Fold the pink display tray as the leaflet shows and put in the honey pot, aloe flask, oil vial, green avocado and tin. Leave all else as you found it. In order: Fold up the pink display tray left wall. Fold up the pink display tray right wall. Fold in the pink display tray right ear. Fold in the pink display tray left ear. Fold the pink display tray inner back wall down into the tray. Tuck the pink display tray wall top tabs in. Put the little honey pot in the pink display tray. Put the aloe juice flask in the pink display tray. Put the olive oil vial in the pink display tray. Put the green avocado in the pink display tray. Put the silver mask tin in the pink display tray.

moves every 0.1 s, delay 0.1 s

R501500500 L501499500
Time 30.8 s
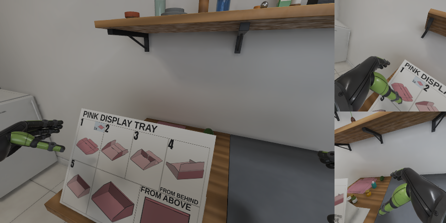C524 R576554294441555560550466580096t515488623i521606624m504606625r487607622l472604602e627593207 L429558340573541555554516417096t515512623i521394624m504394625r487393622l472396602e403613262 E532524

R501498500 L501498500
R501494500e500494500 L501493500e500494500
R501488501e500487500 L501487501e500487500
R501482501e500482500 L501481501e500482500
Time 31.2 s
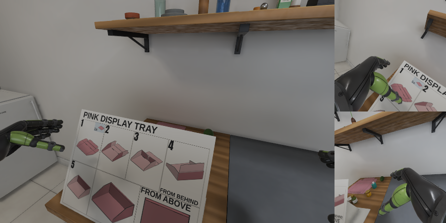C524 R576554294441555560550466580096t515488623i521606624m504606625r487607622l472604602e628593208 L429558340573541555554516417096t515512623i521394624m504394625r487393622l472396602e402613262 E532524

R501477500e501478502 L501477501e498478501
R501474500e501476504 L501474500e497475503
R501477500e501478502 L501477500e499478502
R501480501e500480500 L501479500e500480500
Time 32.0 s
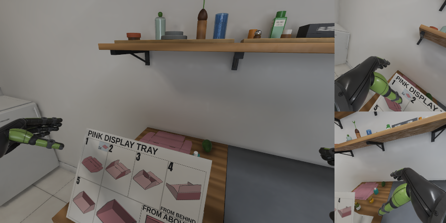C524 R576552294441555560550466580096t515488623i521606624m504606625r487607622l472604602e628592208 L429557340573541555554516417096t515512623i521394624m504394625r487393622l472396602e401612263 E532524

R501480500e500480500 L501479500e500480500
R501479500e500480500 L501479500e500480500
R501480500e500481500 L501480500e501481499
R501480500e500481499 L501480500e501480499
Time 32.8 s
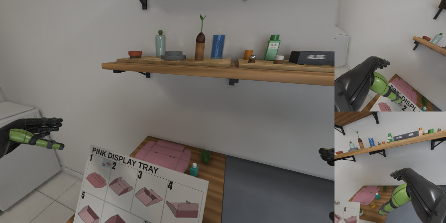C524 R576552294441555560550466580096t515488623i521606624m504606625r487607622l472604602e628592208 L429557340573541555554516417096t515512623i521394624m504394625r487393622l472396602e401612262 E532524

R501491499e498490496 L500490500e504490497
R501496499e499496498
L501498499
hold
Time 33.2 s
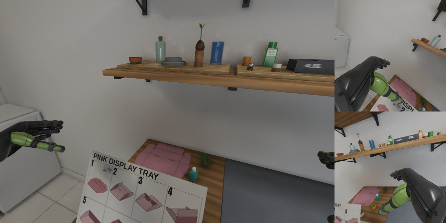C524 R576554294441555560550466580096t515488623i521606624m504606625r487607622l472604602e627593207 L429558340573541555554516417096t515512623i521394624m504394625r487393622l472396602e402613261 E532524

hold
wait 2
Ri499500500m500490500r500497501
Ri497500500m500466493r500476499l501488505
Ri495500500m501446471r501442481l505457504
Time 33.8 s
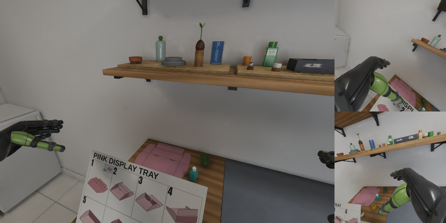C524 R576554294441555560550466580096t515488623i521606624m504604625r487606622l472604602e627593207 L429558340573541555554516417096t515512623i521394624m504394625r487393622l472396602e402613262 E532524

Ri495500500m502452457r502441455l507438480
Rm501475463r503464451l505452456
Rl503480459
Rm501498493
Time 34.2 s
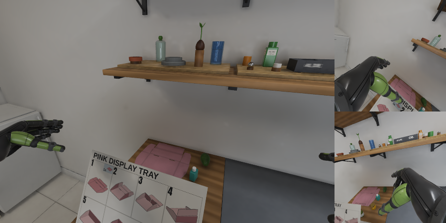C524 R576554294441555560550466580072t515488623i515605624m506544581r490540575l479538574e627593207 L429558340573541555554516417096t515512623i521394624m504394625r487393622l472396602e402613262 E532524

Rm501500495r500500497l500501492
Rm500500496r500500498
Rr500500498
Rr500500498 Li499500500m500513500r500505501
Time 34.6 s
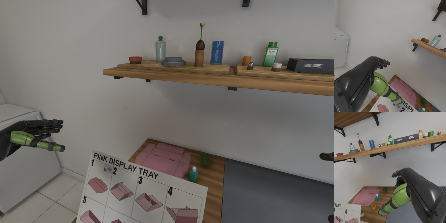C524 R576554294441555560550466580072t515488623i515605624m506544575r490539569l478539560e627593207 L429558340573541555554516417096t515512623i521394624m504394625r487393622l472396602e402613262 E532524

Li496500500m500539491r500528499l501515506
Li495500500m501556468r501560478l505546502
Rr500501499 Li496500500m502545454r502557452l507562477
Lm502521461r505532448l506545453
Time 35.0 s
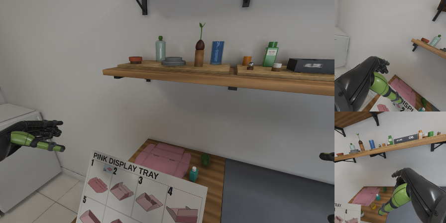C524 R576554294441555560550466580072t515488623i515605624m506544575r490539568l478539560e627593207 L429558340573541555554516417082t515512623i518394624m504436613r485428618l473417609e402613262 E532524

Rr500501499 Ll503516461
Ll500500480
Ll500499494
Ll501500497
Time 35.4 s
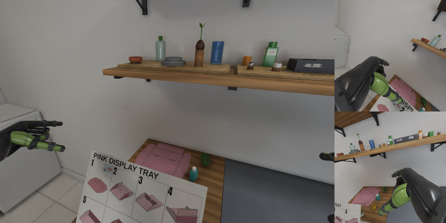C524 R576554294441555560550466580072t515488623i515605624m506544575r490540566l478539560e627593207 L429558340573541555554516417072t515512623i516395624m506456575r490460567l478461563e402613262 E532524

R497501499499498502500 L504501501501502501500t500491501i499514501
R487504497496493505500 L515506505502506502500t500488501i499517499
R479507495493489508500 L524510510504510503500t500487500i500514495
R477508494492488509500 L529511514505513504500t500490497i501512485
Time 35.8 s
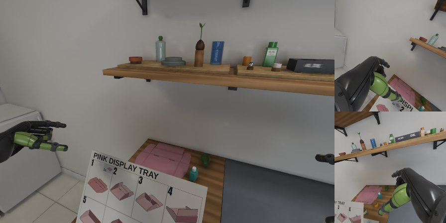C524 R572555293435554553545472585072t515488623i515605624m506544575r490540566l478539560e627594209 L433560342575541552548519415054t515502624i515411624m506457575r490460566l479461560e404615263 E532524

R476507493491487510500 L529510517506515505500t500489490i500504492
R476505492491487510500 L527507520507516505500t500489485i500503492
R477503491491488511500 L524504521507515506500t501491494i500503499m500500499r500499499l500500499
R478502489491489511500 L521502522507515507500t499502502i500502497r500499500
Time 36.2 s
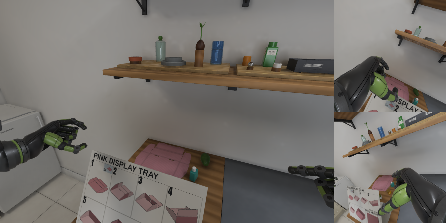C524 R561558289419549532531490595072t515488623i515605624m506544575r490540566l478539560e625596213 L446565349582543537526530408035t516487612i515419612m506457575r490460566l479461560e405616269 E532524

R480501488491489511500 L519501522507515507500t500500497
R481500488490489511500 L518500521507514507500t500495495i501504499r500500499
R482498488490489512500 L516499521507513507500t500500496i500500499m500500501r499500500
R484496487491490512500 L515499521507513508500t500501499
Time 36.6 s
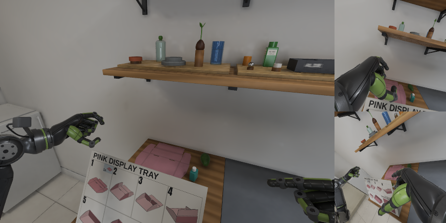C524 R551558283408537511515508599072t515488623i515605624m506544575r490540566l478539560e623598216 L454566359584550523501541409030t516484610i516422610m506457574r490460566l479461559e404611279 E532524

R486494487490491513500 L514499520508514508500t500502499r500500501
R487493488490491513500 L513499518507514508500
R488492489490492513500 L513499516507514509500
R490490489489492513500 L513500514507513509500e496478521
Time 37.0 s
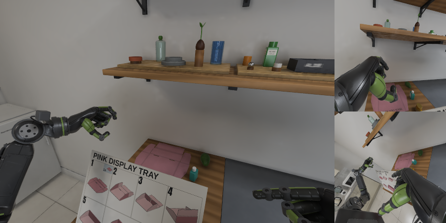C524 R544555278402518493498524597072t515488623i515605624m506544575r490540566l478539560e621601219 L460567367580558510476548416033t516486609i515420609m506457575r490460566l479461559e402603291 E532524

R491489489489493513500 L513502513507513509500e496477519
R493488490489494513500 L513503511507513509500
R494488492489494513500 L513504509507513509500
R495487493489494513500 L514505506507513509500
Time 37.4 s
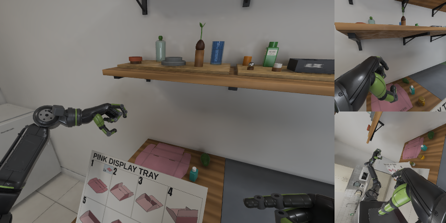C524 R541550273402496482482539590072t515488623i515605624m506544575r490540566l478539560e619603221 L466569373572569501452551428033t516486609i515420609m506457575r490460566l479461559e401593299 E532524

R497486494489495513500 L514506504506513510500
R499485496488496514500 L514508502506513510500
R500485497488496514500 L514510500507512510500
R500485498488497513500 L515512497506512510500
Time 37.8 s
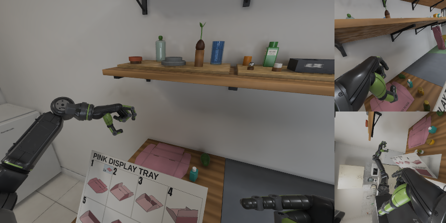C524 R540543272406473478466549581072t515488623i515605624m506544575r490540566l478539560e617606223 L471574375560579494432548445033t516486609i515420609m506457575r490460566l479461559e401583305 E532524

R502485500488497513500 L516514495506513510500
R504485502488498513500 L517516492506513510500e500477508
R505485504488499513500 L517518490505513510500e503483509
R505486505487499513500 L518520486505513511500
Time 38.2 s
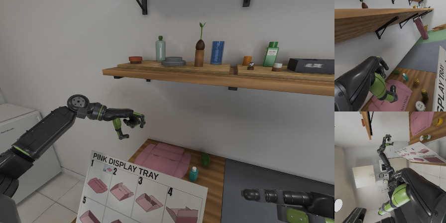C524 R541536272414453480455554571072t515488623i515605624m506544575r490540566l478539560e616607224 L476580373547588491417541461033t516486609i515420609m506457575r490460566l479461559e401575308 E532524

R506487506487499513500 L519523484505512511500
R508487507487500513500 L520526481505512511500
R509488509487500513500 L521527478505513511500
R510489510487501513500 L521529476505513511500
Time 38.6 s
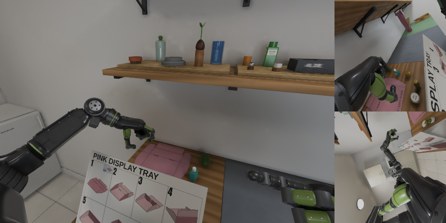C524 R544529277427432492441557557072t515488623i515605624m506544575r490540566l478539560e615607224 L484593365527596490405526484033t516486609i515420609m506457575r490460566l479461559e406578313 E532524

R510490511487501512500 L520529476504512510500
R511491512486501512500 L518525477503510508500
R512492513486502512500 L513517483502507506500
R513494513486503511500 L506508491
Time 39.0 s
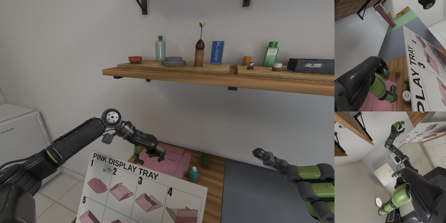C524 R549525284441420509431556546072t515488623i515605624m506544575r490540566l478539560e616606222 L492605356512599492401512502033t516486609i515420609m506457575r490460566l479461559e410583315 E532524

R513495514486503511500
R513497515486503512500
R514498515486503511500 L500499499501500500500
R515500514486503511500
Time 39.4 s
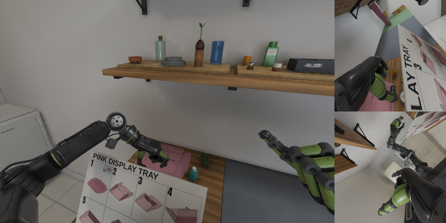C524 R555523291455415527424553538072t515488623i515605624m506544575r490540566l478539560e618604220 L493607355511599492401511503033t516486609i515420609m506457575r490460566l479461559e410583315 E532524

R516501514485503511500
R516503515485504510500
R515504514485504510500 L500498498
R515505514485504510500
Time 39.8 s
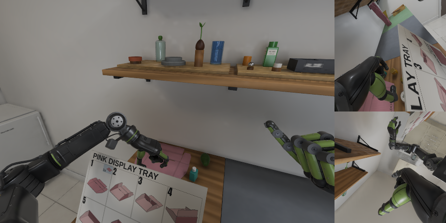C524 R563524300472418550417547530072t515488623i515605624m506544575r490540566l478539560e625596214 L493607355511599493401511503033t516486609i515420609m506457575r490460566l479461559e410583315 E532524

R515506513485504510500
R516508512485504509500
R515509511485504509500
R515510509485504509500
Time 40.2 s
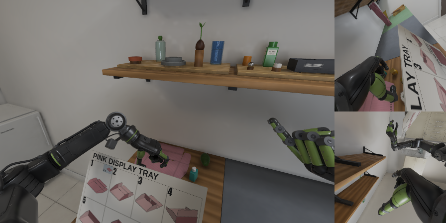C524 R570528307487429569412540524072t515488623i515605624m506544575r490540566l478539560e631583208 L493607355511599493401511503033t516486609i515420609m506457575r490460566l479461559e410583315 E532524

R515511508485504509500
R514512507484504509500
R513512506484504509500
R513513504484504508500
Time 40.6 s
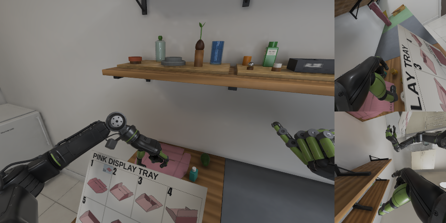C524 R576534312500446584408533521072t515488623i515605624m506544575r490540566l478539560e634565201 L492607355510599493401511503033t516486609i515420609m506457575r490460566l479461559e410583315 E532524

R512514502484504508500
R511514501484503508500
R510515499483503508500
R509515497483503508500
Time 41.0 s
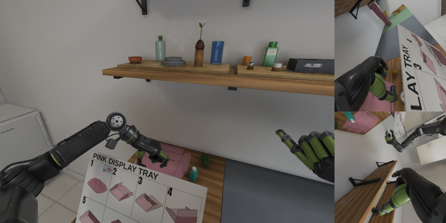C524 R581541314509469595405526518072t515488623i515605624m506544575r490540566l478539560e633550196 L493607355511599493401511503033t516486609i515420609m506457575r490460566l479461559e410583315 E532524

R507514494483503508500
R506514492483502508500
R504513490483501507500
R502512487483501507500
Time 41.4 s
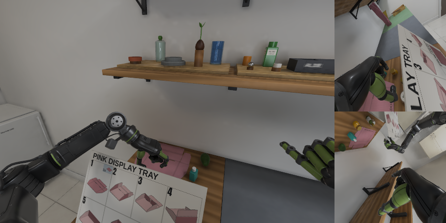C524 R584549312515495599403519516072t515488623i515605624m506544575r490540566l478539560e630538191 L493607355511599493401511503033t516486609i515420609m506457575r490460566l479461559e410583315 E532524

R499511485483501507500
R497510482483500507500
R495508478483498506500
R493506474482497506500e493491487
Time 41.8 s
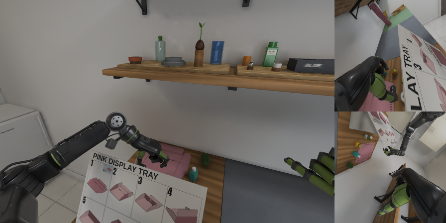C524 R584555307515519597402513512072t515488623i515605624m506544575r490540566l478539560e627532188 L493607355511599493401511503033t516486609i515420609m506457575r490460566l479461559e410583315 E532524

R491504471482496505500e496498486
R488502467483495504500e499505486
R485500462483494503500e501511486
R484497458484492502500e502515487
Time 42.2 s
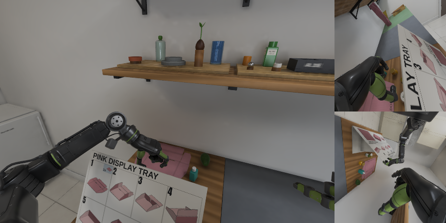C524 R579559292505548588400508502072t515488623i515605624m506544575r490540566l478539560e625532179 L493607355511599493401511503033t516486609i515420609m506457575r490460566l479461559e410583316 E532524

R484496458486491501500e503517489
R486495463489492500500e502513492
R490496472492494499500
R495497486496497500500
